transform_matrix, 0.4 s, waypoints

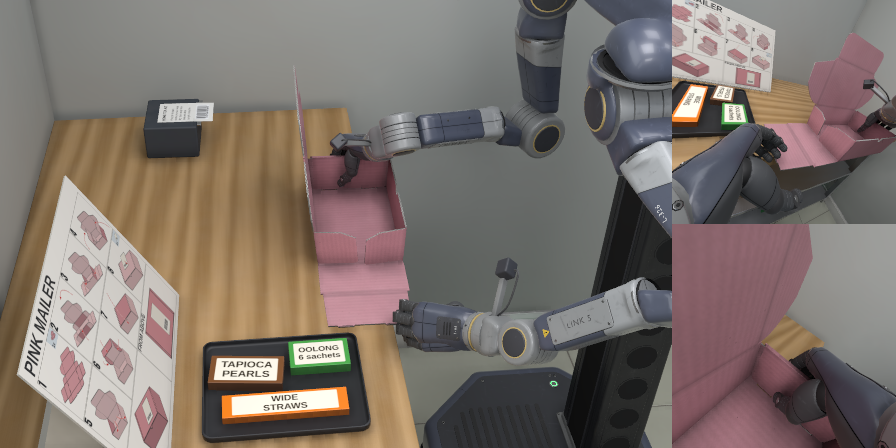R 430 -245 27, 24 -11 -97, 25 -95 17, 3, tips 17 39 123, 23 60 125, 3 54 125, -12 50 119, -27 55 110. L 326 167 47, -3 -83 -56, -100 7 -5, 56, tips 15 -11 125, 20 -84 125, 4 -81 125, -12 -81 122, -27 -83 110. Base. Camera 589 1273 1080, -8 -79 -61, -100 9 1
right matrix: 0.939 0.252 0.236 0.430 0.283 -0.953 -0.109 -0.245 0.197 0.170 -0.966 0.027; gripper: 0.003; thumb: 0.017 0.039 0.123; index: 0.023 0.060 0.125; middle: 0.003 0.054 0.125; ring: -0.012 0.050 0.119; little: -0.027 0.055 0.110
left matrix: -0.083 -0.996 -0.028 0.326 -0.556 0.070 -0.828 0.167 0.827 -0.054 -0.560 0.047; gripper: 0.056; thumb: 0.015 -0.011 0.125; index: 0.020 -0.084 0.125; middle: 0.004 -0.081 0.125; ring: -0.012 -0.081 0.122; little: -0.027 -0.083 0.110
base: 0.000 0.000 0.000

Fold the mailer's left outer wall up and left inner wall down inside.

right matrix: 0.939 0.257 0.228 0.428 0.287 -0.952 -0.106 -0.244 0.190 0.165 -0.968 0.023; gripper: 0.000; thumb: 0.011 0.060 0.113; index: 0.020 0.041 0.117; middle: 0.005 0.042 0.118; ring: -0.011 0.045 0.116; little: -0.027 0.055 0.109
left matrix: -0.088 -0.995 -0.039 0.322 -0.550 0.081 -0.831 0.173 0.831 -0.052 -0.554 0.044; gripper: 0.052; thumb: 0.015 -0.014 0.124; index: 0.021 -0.079 0.125; middle: 0.004 -0.080 0.125; ring: -0.013 -0.080 0.122; little: -0.028 -0.082 0.109
